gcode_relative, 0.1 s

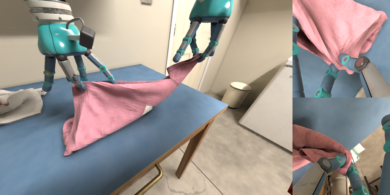R 342 -307 188, 1 0 -100, -100 -7 -1, 0, tips 0 1 123, 75 0 122, 0 10 126, -83 0 119. L 431 -6 130, 0 0 -100, -96 28 0, 0, tips 0 5 124, 77 0 122, 0 -9 126, -80 0 120. Base. Head -29 34. Camera 154 -42 246, 72 -39 -57, -48 -88 0

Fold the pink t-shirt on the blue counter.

T1 G91 G1 X2.8 Y4.8 Z12.1
T2 G91 G1 X-1.9 Y5.9 Z11.3 A-0.1 B0.0 C0.9 S0.0
